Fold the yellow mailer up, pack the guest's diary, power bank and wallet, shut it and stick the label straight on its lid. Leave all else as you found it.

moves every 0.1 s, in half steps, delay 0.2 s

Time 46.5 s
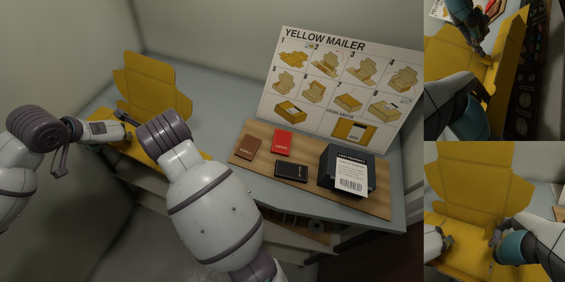C554 R456634340453588498543524587000t545596617i540635650m508550581e533620228 L417643351472589535413492452045t522485653i521394655m508446593e347621233

R501506502 Li504509501
hold
Li503510500
Ri499501500
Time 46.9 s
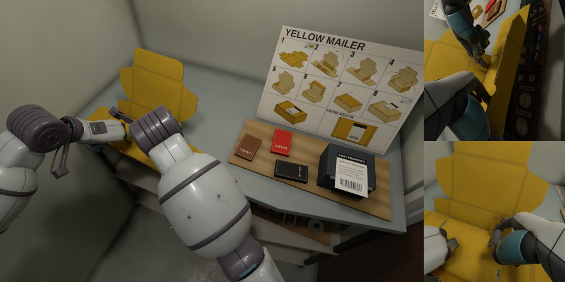C554 R454638344455590498543523587000t545596617i541634650m508550581e531618231 L417643352472589535413492452044t522485653i521395655m508446593e347621233

Li504511500
R499494496501500497500i499502500 Li504512500
R494462473513500494500
R488432443522502489500i500503499 Li504512500
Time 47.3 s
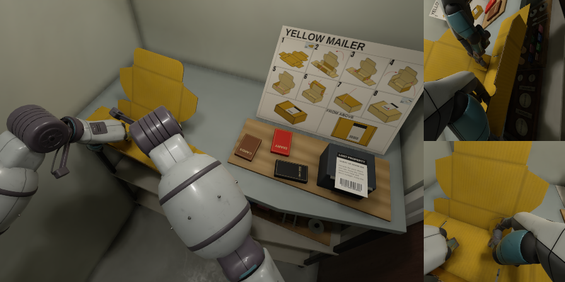C554 R454638344455589498543523587000t545596617i540634650m508550581e531619231 L417643352472589535413492452044t522485653i521396654m508446593e348621233

R495432416519500486500 Li504512500
R501452401512498486500i500501500e534510462 Li504513500
R507476395508498485500i500499500e541508456
R508488391503496484500
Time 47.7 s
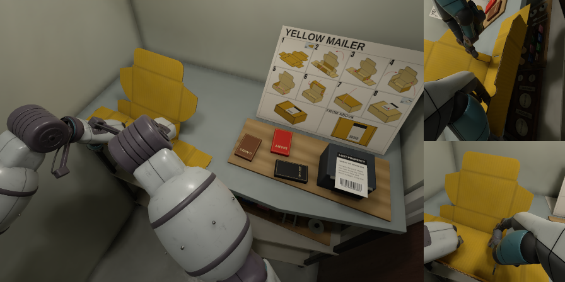C554 R453626332462592509544509589000t545596617i540637649m508550581e536621224 L417643352472589535413492452042t522485653i521399654m508446593e347621233

R508500391502496485500i500499500
R504514392502496485500
R498540398502496487500e529514439 Li503509500
R495560418503496489500e527512439
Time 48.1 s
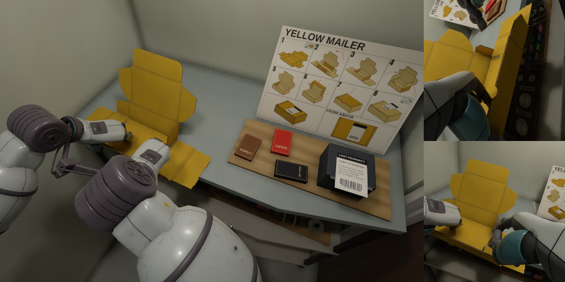C554 R456624310471595513543500590000t545596617i540636649m508550581e543623213 L417643352472589535413492452041t522485653i522400654m508446593e348621233

R496580466505496490500e520510450 Li503508500
R499580509508498491500e509506468 Li503508500
R500554521e504502486
R499522511502500499500 Li503507501
